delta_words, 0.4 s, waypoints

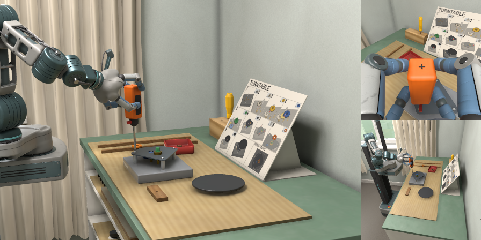R -163 310 1813, 58 41 70, 38 62 -68, 57, tips 0 -37 156, 40 0 157, 0 39 157, -38 0 156. Base. Camera 578, 0 21 98, 100 2 0

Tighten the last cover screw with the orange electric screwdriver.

R right 1 down 8 tipnear 1 tipleft 1 close 14t500519494i470500488m500470487r529502488 B500500500
